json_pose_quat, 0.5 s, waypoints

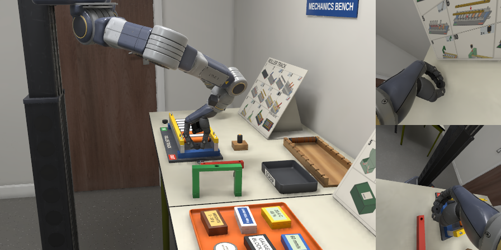R 377 -229 79, 0 0 -100, -85 53 0, 17, tips 14 29 125, 24 61 125, 6 60 125, -10 41 58, -22 41 52. L 577 325 56, 0 1 -100, -72 -69 0, 17, tips 16 -29 124, 24 -62 125, 6 -60 125, -10 -40 58, -21 -40 53. Base. Camera 169 -1487 511, 14 95 -28, 99 -15 -2
{"right": {"position": [0.377, -0.229, 0.079], "rotation": [0.000, 0.487, -0.873, 0.001], "gripper": 0.017, "thumb": [0.014, 0.029, 0.125], "index": [0.024, 0.061, 0.125], "middle": [0.006, 0.060, 0.125], "ring": [-0.010, 0.041, 0.058], "little": [-0.022, 0.041, 0.052]}, "left": {"position": [0.577, 0.325, 0.056], "rotation": [0.003, -0.919, 0.393, 0.001], "gripper": 0.017, "thumb": [0.016, -0.029, 0.124], "index": [0.024, -0.062, 0.125], "middle": [0.006, -0.060, 0.125], "ring": [-0.010, -0.040, 0.058], "little": [-0.021, -0.040, 0.053]}, "base": [0.000, 0.000, 0.000]}

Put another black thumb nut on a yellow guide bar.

{"right": {"position": [0.445, -0.159, 0.106], "rotation": [-0.001, 0.463, -0.886, 0.000], "gripper": 0.002, "thumb": [0.016, 0.044, 0.121], "index": [0.022, 0.052, 0.123], "middle": [0.006, 0.053, 0.123], "ring": [-0.010, 0.043, 0.056], "little": [-0.021, 0.041, 0.052]}, "left": {"position": [0.534, 0.280, 0.075], "rotation": [-0.001, -0.835, 0.550, 0.001], "gripper": 0.002, "thumb": [0.016, -0.042, 0.121], "index": [0.022, -0.055, 0.123], "middle": [0.006, -0.054, 0.122], "ring": [-0.010, -0.042, 0.056], "little": [-0.022, -0.042, 0.051]}}
